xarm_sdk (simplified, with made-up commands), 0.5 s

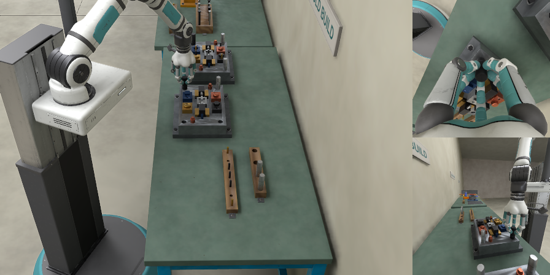R 203 575 969, 1 2 -100, 98 18 1, 22, tips 0 -17 147, 17 -5 147, 10 16 147, -13 16 147, -18 -5 146. Base. Camera 1020 -1078 2164, -30 71 -64, 92 40 1
arm.set_servo_cartesian([202.6, 575.3, 968.8, 179.5, -0.8, 100.3])
arm.set_gripper_position(118)
arm.move_thumb(0.0, -17.4, 146.8)
arm.move_index(17.0, -4.7, 147.0)
arm.move_middle(10.3, 16.4, 147.3)
arm.move_ring(-12.6, 15.6, 147.3)
arm.move_little(-18.2, -5.4, 146.4)
base.move(0.0, 0.0, 0.0)

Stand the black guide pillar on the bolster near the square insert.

arm.set_servo_cartesian([213.3, 566.6, 998.8, 179.6, -0.9, 100.3])
arm.set_gripper_position(220)
arm.move_thumb(0.0, -28.1, 146.2)
arm.move_index(28.3, -9.3, 146.5)
arm.move_middle(16.8, 22.8, 146.1)
arm.move_ring(-16.8, 23.1, 145.8)
arm.move_little(-27.6, -8.5, 146.0)
